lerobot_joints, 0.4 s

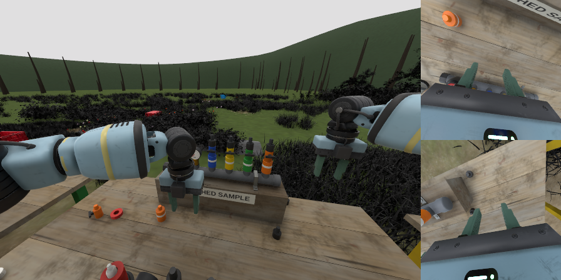R joints 144 44 -108 67 -74 97 -140, 602 -381 230, 0 -1 -100, -32 -95 1, 45. L joints 135 21 -99 88 105 -87 58, 533 75 157, 0 -1 -100, -13 -99 1, 56. Torso joints 380. Base. Camera 217 0 501, 93 0 -37, 0 -100 0
{"right_j1.pos": 144.0, "right_j2.pos": 43.7, "right_j3.pos": -108.0, "right_j4.pos": 66.7, "right_j5.pos": -74.1, "right_j6.pos": 97.3, "right_j7.pos": -140.3, "right_grip.pos": 41, "left_j1.pos": 134.8, "left_j2.pos": 21.1, "left_j3.pos": -99.4, "left_j4.pos": 88.1, "left_j5.pos": 105.3, "left_j6.pos": -86.7, "left_j7.pos": 57.6, "left_grip.pos": 51, "t1.pos": 380.1, "forward.pos": 0.0, "left.pos": 0.0, "turn_left.pos": 0.0}

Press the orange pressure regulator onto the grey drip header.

{"right_j1.pos": 144.1, "right_j2.pos": 43.7, "right_j3.pos": -108.0, "right_j4.pos": 66.5, "right_j5.pos": -74.1, "right_j6.pos": 97.4, "right_j7.pos": -140.4, "right_grip.pos": 41, "left_j1.pos": 130.6, "left_j2.pos": 25.7, "left_j3.pos": -101.1, "left_j4.pos": 75.9, "left_j5.pos": 101.7, "left_j6.pos": -86.7, "left_j7.pos": 43.5, "left_grip.pos": 51, "t1.pos": 379.4, "forward.pos": 0.0, "left.pos": -0.1, "turn_left.pos": 0.0}
